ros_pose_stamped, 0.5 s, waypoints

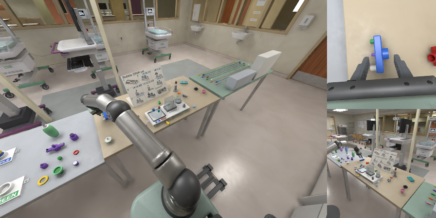R 792 199 65, 38 -15 -91, 4 -98 18, 54. Base. Camera 2 107 706, 61 -38 -69, -52 -85 0
pose: {position: {x: 0.7916, y: 0.1988, z: 0.0646}, orientation: {x: 0.978, y: 0.038, z: 0.189, w: 0.082}}
gripper: {position: 0.0536}
base: {forward: 0.0000, left: 0.0000, turn_left: 0.000}

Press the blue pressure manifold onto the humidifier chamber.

pose: {position: {x: 0.8014, y: 0.1921, z: 0.0310}, orientation: {x: 0.976, y: 0.043, z: 0.197, w: 0.086}}
base: {forward: 0.0000, left: 0.0001, turn_left: 0.000}
